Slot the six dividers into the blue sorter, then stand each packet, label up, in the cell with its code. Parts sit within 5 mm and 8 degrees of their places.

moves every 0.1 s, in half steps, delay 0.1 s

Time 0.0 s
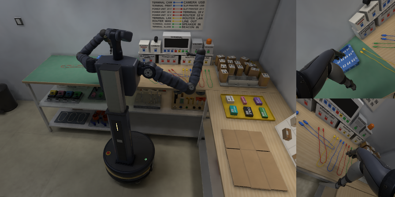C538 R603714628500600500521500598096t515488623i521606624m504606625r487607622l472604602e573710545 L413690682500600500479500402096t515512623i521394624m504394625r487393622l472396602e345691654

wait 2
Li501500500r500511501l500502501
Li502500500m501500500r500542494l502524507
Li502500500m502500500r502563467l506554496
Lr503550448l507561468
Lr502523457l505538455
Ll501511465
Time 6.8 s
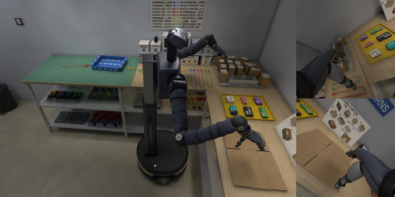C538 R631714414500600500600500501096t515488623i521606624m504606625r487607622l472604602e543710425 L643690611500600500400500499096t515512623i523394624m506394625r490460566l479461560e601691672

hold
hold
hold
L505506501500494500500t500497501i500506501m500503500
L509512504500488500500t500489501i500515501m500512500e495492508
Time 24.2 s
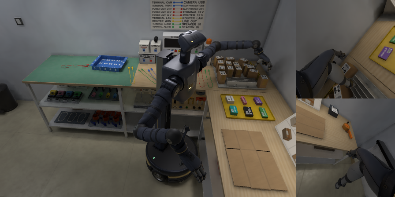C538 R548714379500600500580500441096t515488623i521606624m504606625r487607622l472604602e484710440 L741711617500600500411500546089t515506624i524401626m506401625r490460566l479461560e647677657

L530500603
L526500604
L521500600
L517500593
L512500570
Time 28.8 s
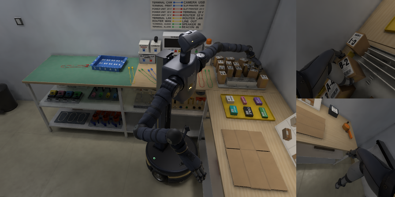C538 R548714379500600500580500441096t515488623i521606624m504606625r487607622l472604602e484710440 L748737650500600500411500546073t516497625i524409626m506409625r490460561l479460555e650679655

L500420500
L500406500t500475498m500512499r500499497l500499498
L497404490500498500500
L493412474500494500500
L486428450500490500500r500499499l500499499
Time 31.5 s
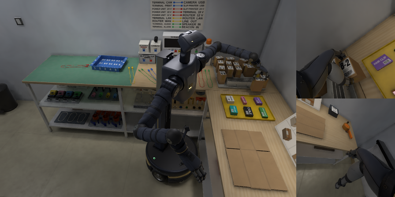C538 R548714379500600500580500441096t515488623i521606624m504606625r487607622l472604602e484710440 L733730595499600499401499513073t515497625i523409626m506409625r490458556l478458551e650678655

L500544500
L500534500
L498526501t499475498m501512499r500499500
L498516501
L500508500
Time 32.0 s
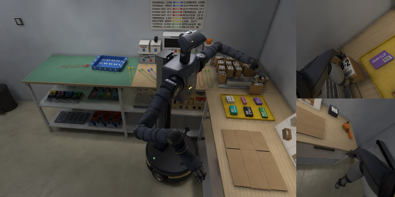C538 R548714379500600500580500441096t515488623i521606624m504606625r487607622l472604602e484710440 L733739596499600499401499513073t515497624i524409626m507409625r490457556l478458551e651679654

hold
Lt502475499
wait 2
Lt501487500i499506500m500506500
Lt499500500i500499500m500500501
L500502500t500501500i500498500m500498500
Lt500502500i500497500m500497500
Lt500502500i500497500m500497499
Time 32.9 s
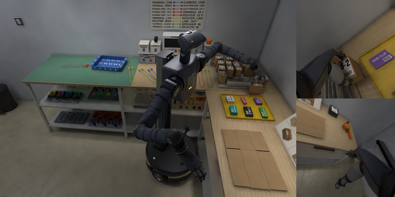C538 R548714379500600500580500441096t515488623i521606624m504606625r487607622l472604602e484710440 L733740595499600499401500513078t513500624i524407625m507406625r490457556l478458551e651679654

Lt501505500i500495500m500495500r500501502l500501501
Li500497500m500497500r500502504l501502505
Lr500501503l500501503
Lt501500500r500501506l501502503
Lm499500500l501502503
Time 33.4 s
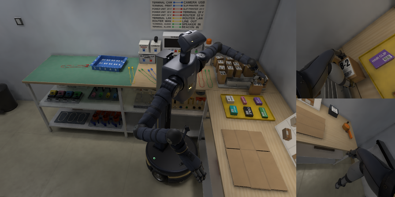C538 R548714379500600500580500441096t515488623i521606624m504606625r487607622l472604602e484710440 L733740595499600499401499513087t514505624i524403625m507402625r490459561l478460555e651679654

Lr500501505
Lr500500502l500500502
L500496500r500500502l500500501
L500490500l500500501
L502478503l500500501
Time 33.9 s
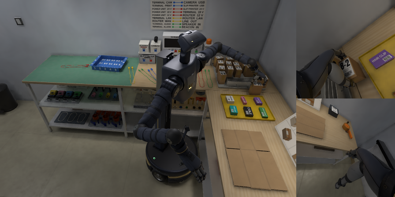C538 R548714379500600500580500441096t515488623i521606624m504606625r487607622l472604602e484710440 L733739595499600499401499513086t515504624i524403625m506402625r490460566l479462558e651679654

L508464509l500499501
L518458522
L531464540502500499500
L547474558
L557484571504500500500
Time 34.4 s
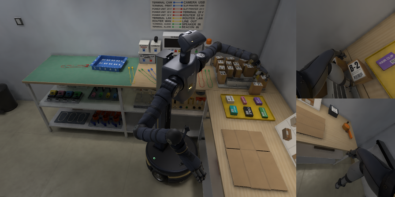C538 R548714379500600500580500441096t515488623i521606624m504606625r487607622l472604602e484710440 L739730604500600500401500513086t515504624i524403625m506402625r490460566l478461559e650678655

L563490576
L563494576504500500500
L563494576505500497500
L561496577505502497500
L561496577505502497500
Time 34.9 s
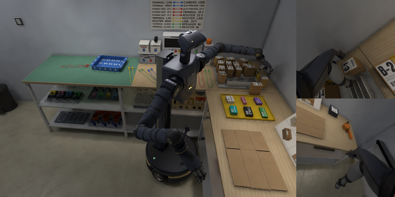C538 R548714379500600500580500441096t515488623i521606624m504606625r487607622l472604602e484710440 L756728624500600504401500513086t515504624i524403625m506402625r490460566l478461559e655679650

L559496574506500499500
L549498561e536500459
L536498544e529496463
L520498525
L506500510
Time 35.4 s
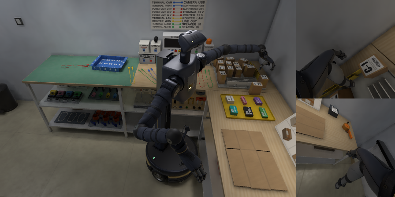C538 R548714379500600500580500441096t515488623i521606624m504606625r487607622l472604602e484710440 L767728638500600506401500514086t515504624i524403625m506402625r490460566l478461559e664679640

L502500503502500499500
hold
hold
hold
L500502500t500490500i500508500m500509500
L500504500t500487500i500512500m500512500
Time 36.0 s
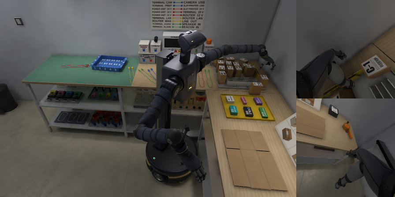C538 R548714379500600500580500441096t515488623i521606624m504606625r487607622l472604602e484710440 L767728639501600507401500514082t515502624i524405626m506404625r490460566l478461559e664679640

L500510500502500499500t500488500i500511500m500512500
L500514500t500488500i500511500m500512500
L499516503t500488500i500512500m500512500
L499516503t500489500i500512500m500512500
L498518501503500501500t500491500i500512500m500512500
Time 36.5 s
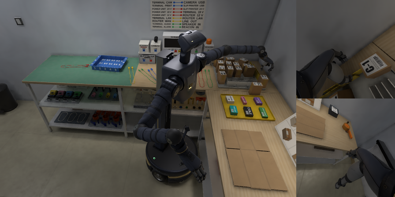C538 R548714379500600500580500441096t515488623i521606624m504606625r487607622l472604602e484710440 L767732639501600508401500514042t515482624i524425626m506425625r490460566l478461559e664680640

L500518500t500491500i500513500m500512500
L500516500502500499500t500491500i500512500m500511500
L501516502502500499500t500490500i500506500m500505500
L501518502t500499499i500502499
L500518500t501491497i499506498m500506498r500500498l501500499
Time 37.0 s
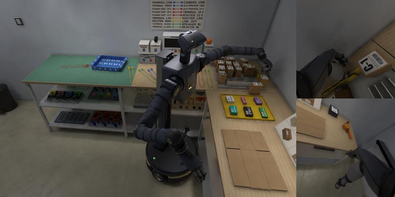C538 R548714379500600500580500441096t515488623i521606624m504606625r487607622l472604602e484710440 L767736639501600509401500514016t515470624i524439625m506438625r490460566l478461559e664682640

L498518501502500499500t500499500i500501500m500501500r500501500l501500500
L499516503t501491498i499504499m500504498r500500499l500500499
L501516502t501484495i499507498m500507497r500500497l500500498
L500518500503500501500t500501500i500499500m501500500r500500501l500500501
L500518500t500497500i500501500m500502500r500499500l501500500
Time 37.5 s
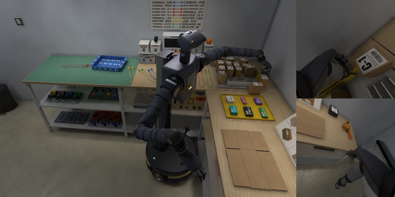C538 R548714379500600500580500441096t515488623i521606624m504606625r487607622l472604602e484710440 L767741640502599511401500514000t516457621i523445624m506445623r490460564l479461558e664683639

L499516503t499509504i501495502m500495503r500500502l500500502
L499516503502500499500
L499518503m500496501
L500518500
L500518500502500499500t500501500i500499500
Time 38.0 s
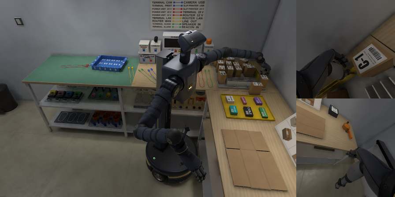C538 R548714379500600500580500441096t515488623i521606624m504606625r487607622l472604602e484710440 L767746640502599512401500514011t515466624i524440626m506440625r490460566l478461560e664684639

L500518500
L498518501
L501522502
L500528500503500501500
L500532500
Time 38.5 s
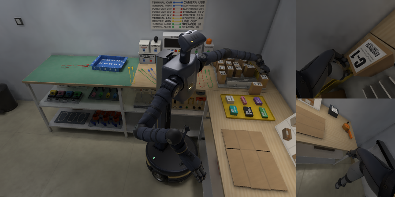C538 R548714379500600500580500441096t515488623i521606624m504606625r487607622l472604602e484710440 L767752640502599514401500514012t515467624i524440625m506439625r490460566l478461560e665687637

L501534502
L500526500
L500516500
hold
hold
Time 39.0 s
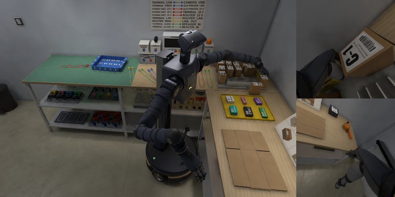C538 R548714379500600500580500441096t515488623i521606624m504606625r487607622l472604602e484710440 L767757640502599514401500514012t515467624i524440625m506439625r490460566l478461560e666689635

hold
Lt500495500i500505500m500505500
hold
Lt500495500i500506500m500505500
Lt500495500i500506500m500505500
Lt500495500i500505500m500505500
Lt500496499i499503499m500502499
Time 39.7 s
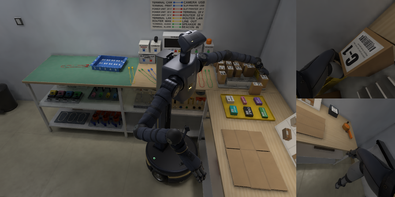C538 R548714379500600500580500441096t515488623i521606624m504606625r487607622l472604602e484710440 L767757641502599514401500514001t515462625i524446626m506446626r490460566l478461560e666689635

Lt502485493i498507496m499505496r500499498l501500498
Lt503475488i497511494m499509494r500500497
Lt503474487i497513494m499511493r500500497l501500497
Lt503475489r500500497
Lt503476489m499511494r500500497l501500497
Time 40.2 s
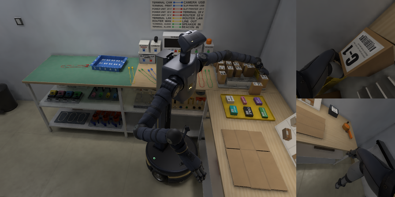C538 R548714379500600500580500441096t515488623i521606624m504606625r487607622l472604602e484710440 L767757641502599514401500514000t515459624i525447625m506446624r490460563l479461557e666689635

Lr500500497
L500494500r500500497l500500498
L500486500r500499497l500500498
L500470500
L503456498r500499498l500499498
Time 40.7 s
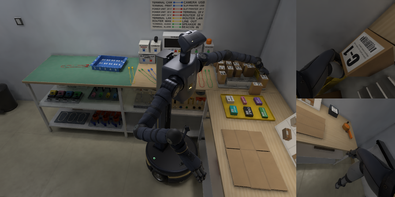C538 R548714379500600500580500441096t515488623i521606624m504606625r487607622l472604602e484710440 L767755641502599514401500513000t515459624i525447625m505446624r490460559l479461554e666688637

L506438499
L506424499
L503410501r499499499l500499499
L500402500e496464512
L495404496e494464513
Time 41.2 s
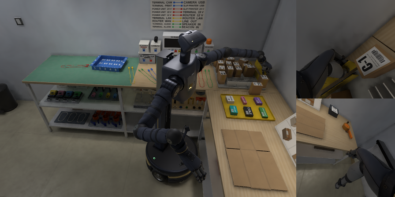C538 R548714379500600500580500441096t515488623i521606624m504606625r487607622l472604602e484710440 L769736640502599514401500513000t515459624i525448625m505446625r490458557l478459552e665681639

L487414489r500498499l500499499
L473434474
L452458456
L434480442
L422492433
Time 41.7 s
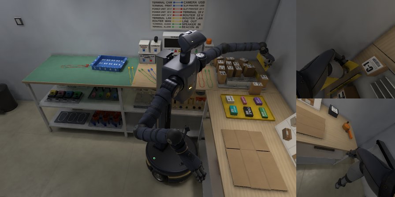C538 R548714379500600500580500441096t515488623i521606624m504606625r487607622l472604602e484710440 L761719633502599514401500514000t515459624i525448625m505446625r490457556l478458551e657677649

L418500426i495513494
L417502424
L417502424
L418502426
L418504426
